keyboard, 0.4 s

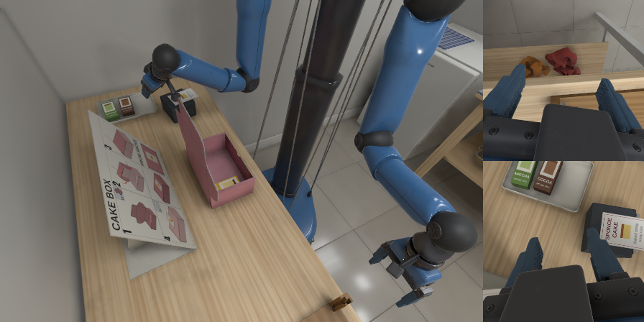R -298 537 765, -45 77 46, 58 -14 80, 60. L 395 652 160, -9 99 -15, 25 -12 -96, 94. Base. Camera 745, 3 77 63, 100 -4 0

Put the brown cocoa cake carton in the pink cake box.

R> a76 f34 w36 k8 e11 l2
